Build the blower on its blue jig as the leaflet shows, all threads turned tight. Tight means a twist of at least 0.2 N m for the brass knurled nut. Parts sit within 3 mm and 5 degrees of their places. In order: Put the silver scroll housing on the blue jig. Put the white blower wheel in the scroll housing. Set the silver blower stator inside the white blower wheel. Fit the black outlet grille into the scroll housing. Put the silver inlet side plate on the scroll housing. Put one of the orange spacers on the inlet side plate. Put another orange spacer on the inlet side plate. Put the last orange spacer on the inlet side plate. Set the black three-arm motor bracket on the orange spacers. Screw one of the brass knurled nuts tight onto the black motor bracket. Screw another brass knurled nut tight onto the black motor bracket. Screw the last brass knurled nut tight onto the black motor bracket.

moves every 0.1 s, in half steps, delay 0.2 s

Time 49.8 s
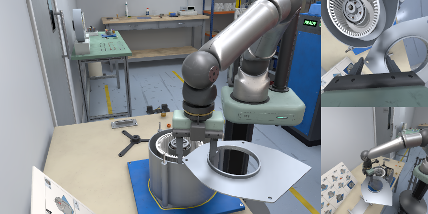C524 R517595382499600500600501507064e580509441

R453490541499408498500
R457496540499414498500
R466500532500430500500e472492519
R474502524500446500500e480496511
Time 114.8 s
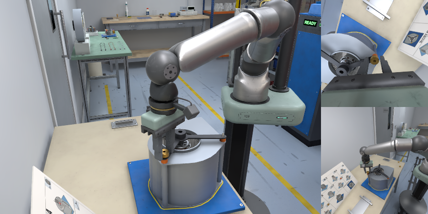C524 R500598390500600501451501413033e576519435

R502500501500384500500
R500500500500384500500
R500500500501384498500
R498500499500384500500e481486515
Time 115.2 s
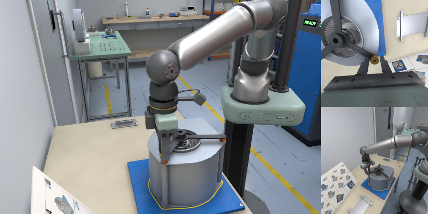C524 R500598390500600500538500407033e572514439

R500500500500386500500
R502500499500386500500
R498500499500384500500
R499500502500384500500
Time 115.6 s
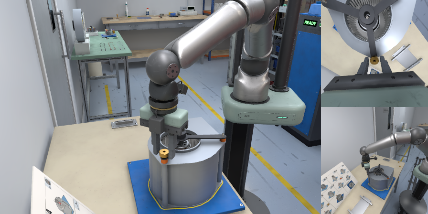C524 R500598390500600500596500471033e567511443

R500498500500384500500e482492518
R500500500500384500500
R501500498500384500500
R499500502500384500500
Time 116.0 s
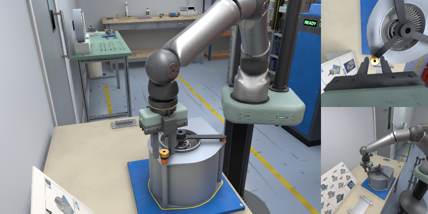C524 R500598390500600500582500557033e563509448

R499500502500384500500
R500500500500384500500
R500500500500386500500e482496513
R500500500500386500500
